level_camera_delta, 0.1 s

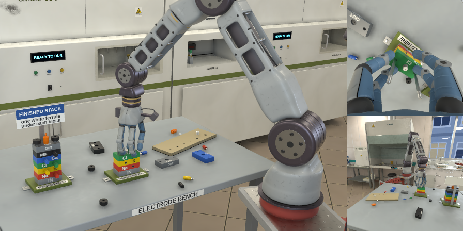R -117 600 1419, 0 100 0, -30 0 -95, 33, tips 18 -27 147, 18 22 147, -18 24 147, -18 -24 147. Base. Camera 699, 1 32 95, 100 -3 0

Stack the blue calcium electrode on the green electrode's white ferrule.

R501494500500500500527t500489499i500516499m500513499r500487499 B500500500
